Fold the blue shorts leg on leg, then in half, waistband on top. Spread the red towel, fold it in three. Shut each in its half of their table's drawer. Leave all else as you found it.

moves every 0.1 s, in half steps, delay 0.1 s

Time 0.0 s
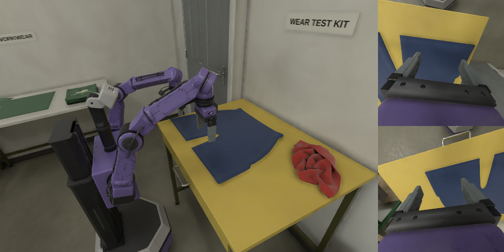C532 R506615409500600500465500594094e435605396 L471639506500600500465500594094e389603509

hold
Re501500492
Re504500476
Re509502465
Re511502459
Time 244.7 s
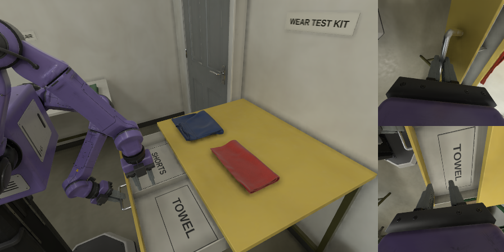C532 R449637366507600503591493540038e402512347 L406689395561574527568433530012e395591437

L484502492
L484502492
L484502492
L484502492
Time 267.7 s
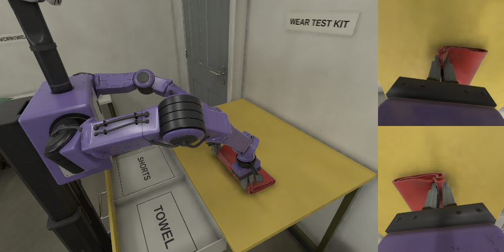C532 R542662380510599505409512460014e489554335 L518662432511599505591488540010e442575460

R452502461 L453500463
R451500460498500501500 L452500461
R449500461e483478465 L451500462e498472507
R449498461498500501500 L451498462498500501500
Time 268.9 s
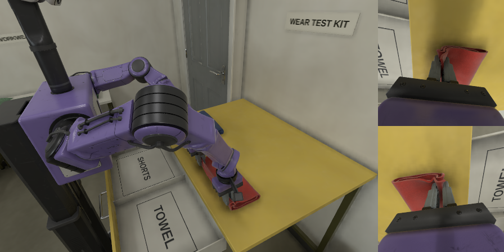C532 R522662364508600504409509460014e481543321 L499662417509599505591490540010e441561460

hold
hold
R492498496 L492500496
R484500489 L483500491
R472500484 L469500483500500503500
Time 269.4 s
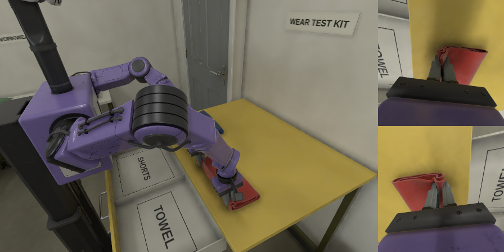C532 R522662364508600504409509460014e481543321 L499662416509599504591490540010e441561460

R463500478 L460498478
R456498476e485480487 L455498474e498490504
R455498474497500500500e483480488 L455500474e499494511
R453500476 L453500476e499496508
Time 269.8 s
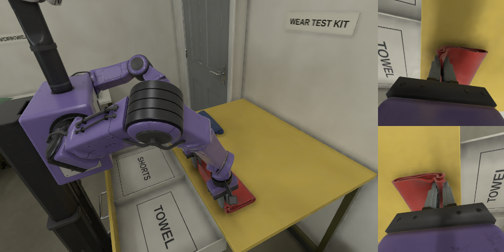C532 R516662361508600504409509460014e479541319 L494662413508600504591491540010e441559459

R453502476 L454502477498500501500
R453502476 L452500477
R453502476 L452502477500500503500
R452506477500500503500 L450506478498500504500e500498500
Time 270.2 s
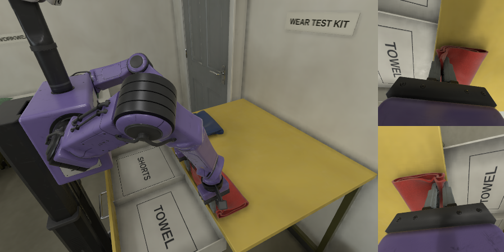C532 R509662356509600503409509460014e477537317 L486662409508600504591491540010e440557460

R453510478498500504500 L454510480e502508509
R454516480 L454516480498500504500e503514508
R455518482 L455518482e503510498
R455522482498500504500 L455522482498500504500e504516499
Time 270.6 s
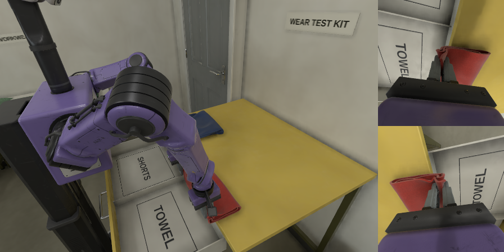C532 R500664353507600503409507460014e475535318 L478663405506600503591493540010e440557461

R455522482 L455524482e505524504
R455524482 L455524482498500504500e505526504
R458526482498500501500 L457526483e505528504
R459528484500502503500 L459528484498500504500e505532504
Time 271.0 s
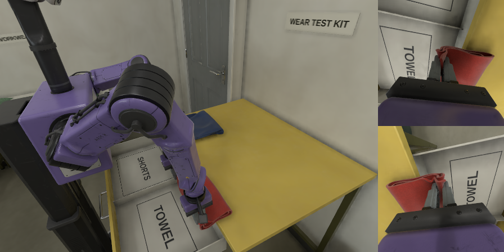C532 R493667350505600502409506460014e476535320 L470667402505600502591495540010e441560461

R462530484498502504500 L459530484e506534501
R461534482 L461532482e506540501
R464534483 L462532484500500503500e504540502
R462534484498500501500 L462534484e503538500
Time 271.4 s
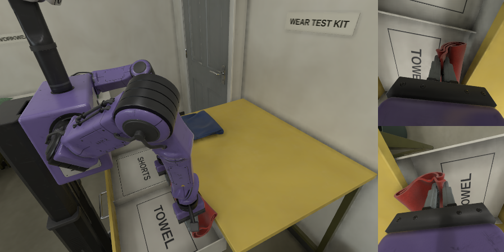C532 R486673347503600501408503460014e478539317 L463672399503600501592497540010e442565461

R462532484 L462534484498500504500e502542503
R462532484498500501500 L462532484e504544505
R462530484500500503500e502530470 L461532482e501552507
R462532484e499540466 L459532484e498554507
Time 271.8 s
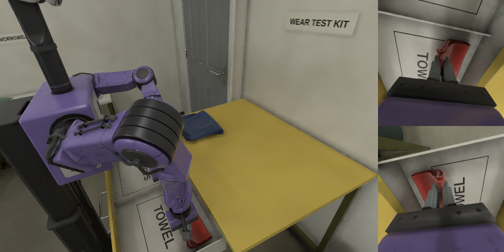C532 R480678344503600500408503460014e478546310 L457678396501600501592499540010e442573461

R462530484e495542464 L459530484e497546500
R459530484498500501500e490546457 L461530485498500501500e494544499
R461530482 L461530482e494548499
R458528482 L458528482500500503500e495544496
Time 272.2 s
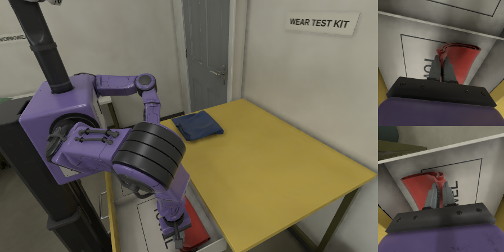C532 R473684341501600500408501460014e477554304 L450684393501600501592499540010e442581462

R458524482498500501500 L457524480e493544498
R455520482 L455520482500500503500e492546496
R455518482 L454518480e492540496
R454516480500500503500 L454516480e490540497
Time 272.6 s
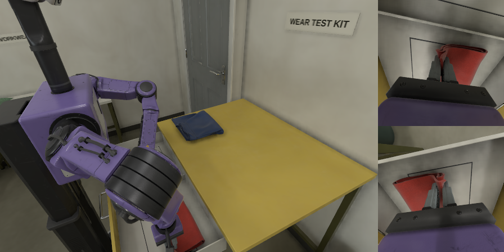C532 R466688338500600499408500460014e475560298 L443688390500600500592500540010e441589461

R455514482 L455514482498500501500e489542499
R461510482 L459510484e490534497
R470506488 L469506489
R481504492 L481504492500500503500
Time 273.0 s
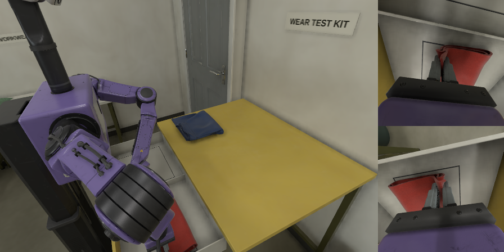C532 R459691334499600499409499460014e472564293 L435691387499600500592501540010e439596461

hold
hold
hold
R496498498498500501515 L494498499500500500514
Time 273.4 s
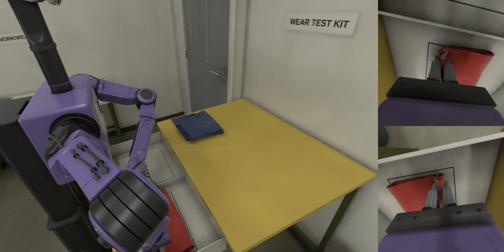C532 R456692333499600499408499460014e470565292 L433691386498600500592502540010e439597460

R492498496498500501521 L490498497500500500525
R488498494 L486498495e497508500
R486498495500500500512 L488498494500500500512e495516504
R486498495 L486498495
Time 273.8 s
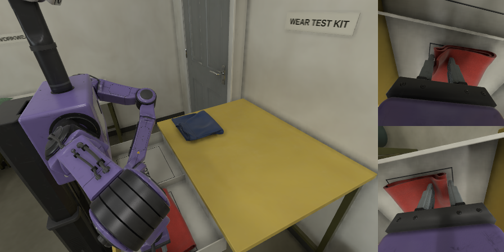C532 R455691333499600499408498460035e470565292 L432691385498600500592502540035e439597460

R486498495500500500511 L486498495500500500511
R486498495 L488498494
R486498495 L488500494
L491500495
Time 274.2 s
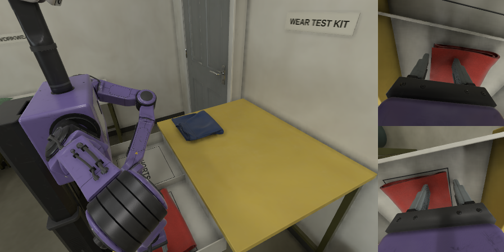C532 R453691332499600499408498460058e469565291 L430691384498600500592502540058e438598460

R496498498
R498494497498502504500 L497494500496500505500
R499488498494500512500 L500488500493500511500
R500474500492500522500 L502476503490498520500
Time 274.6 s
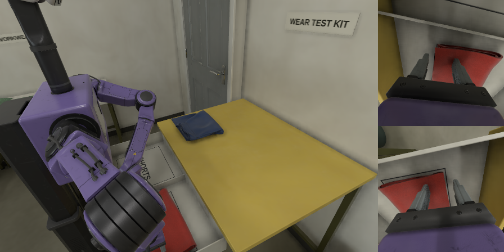C532 R452691331498600499408498460058e469565291 L428690384497600499592503540058e439598459

R504462502489500529500 L505462504487500525500e495500542
R509448505488500530500 L513450507486500528500e496494546
R519440511488500527500 L520442510488500524500e496490546
R532438518494500515500 L532440518
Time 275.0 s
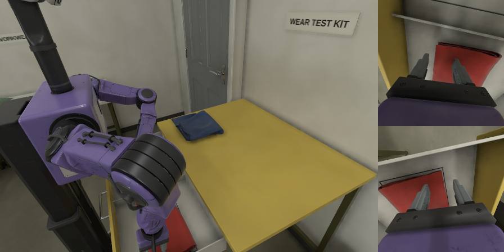C532 R452685331484598493410483461058e479554305 L429685384484598493590517539058e438598466

R544440527498502504500e502414620 L540442525498500504500
R552446531502502496500e484424583 L549446530502500496500
R555450531502500493500e473438544 L552450531504500495500
R556454533 L556452533504500495500
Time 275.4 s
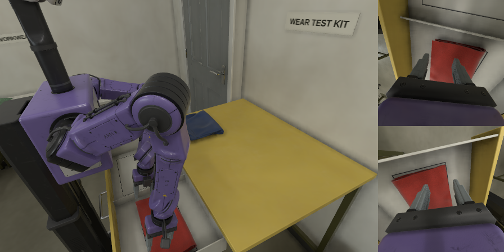C532 R458675335479597491411477462058e481539328 L435675388479597490589523539058e438593472

R557454534502500496500 L557454534504500495500
R555454535502500496500 L557454534e498468527
R554456534 L556456533502500496500e497472525
R546464530502500496500 L548462529502500496500e498476520
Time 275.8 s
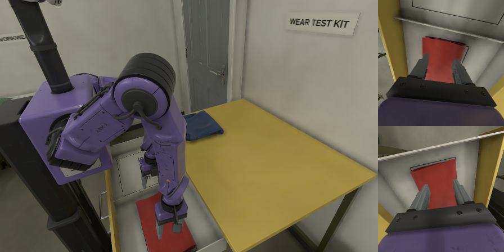C532 R467668340482598491410480461058e475531325 L444668393482598492590520539058e439586476

R537472525 L537470525e498480514
R521484514 L521482514
L511492507
R503498500
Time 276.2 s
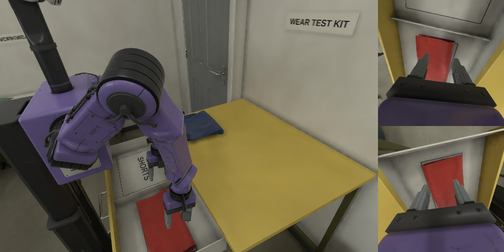C532 R475662345484598492410482461058e472529321 L452661398484598492590518540058e438583479

hold
hold
R498494517500500497500 L496494518500500497500
R494488535504500495505 L492488539504500495505
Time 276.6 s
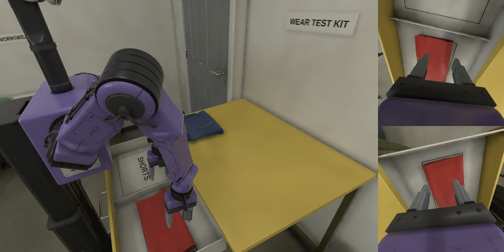C532 R476661345484598492410482461058e472529321 L453661398484598493590518540058e438583479

R490478566504500492500 L488480570504500492500e477474561
R488472588504500489500 L486474592504500489500e465472578
R487472604506500488500 L487474607504500489500e453472590
R488476611506500488500 L489476613506500488500e446466590
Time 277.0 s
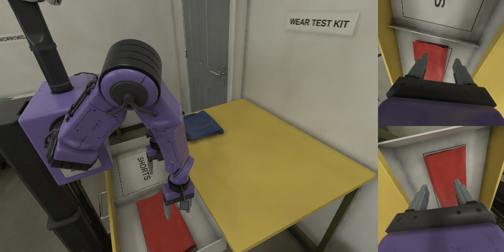C532 R475658354488599494409487461063e471526328 L451658407488599494591513540063e435579488

R489480613507500489500 L489480613507500489500e441472587
R492482613505500491503 L490482611505500491503e431476584
R492486613505500491500 L492486610505500491500e424484582
R490490614505500491496 L492490613505500491496e418486577
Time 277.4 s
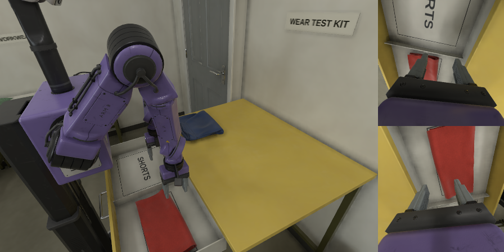C532 R473655371494600497408493460063e470522343 L449655424494600497591506540063e425574503

R491494616505500491500 L492494613505500491500e414488569
R491496616505500491500 L492496613505500491500e409494563
R494498616505500491500 L493500609507500492500e405500561
R494498616505500491500e483514576 L496500609507500492500
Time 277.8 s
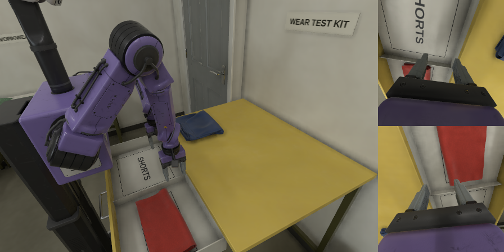C532 R471653393500600499408500460062e467522358 L448653446501600499591499540062e410572516

R495498618507500492500 L498500608505500494500
R496500615507498492500 L498500608504500492500
R498500615507498492500 L499500607504500492500
R497500614504500492500 L499500607504500492500
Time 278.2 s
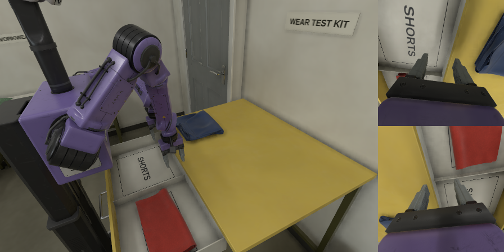C532 R470653413505600502408506460062e464524371 L447653464506600502591494540062e393573525

R498498615504500492500 L501500606505500494500
R498498615504500492500 L501500606505500494500
R498500615504500492500e495542552 L503500604505500494500
R498500615505500494500e512554541 L503500604505500494500
